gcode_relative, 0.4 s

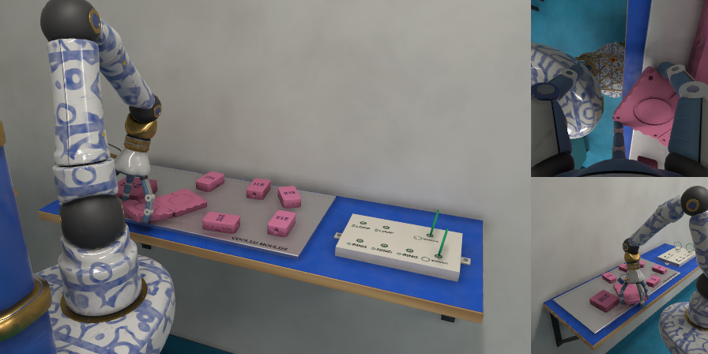R 313 147 44, -31 16 -94, 82 -45 -34, 118, tips 0 -64 148, 60 32 148, -61 33 148. Base. Camera -530 -577 584, 85 35 -40, 38 -92 0

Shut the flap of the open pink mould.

G91 G1 X14.2 Y-8.1 Z37.7 A0.0 B0.0 C0.0 S102.8
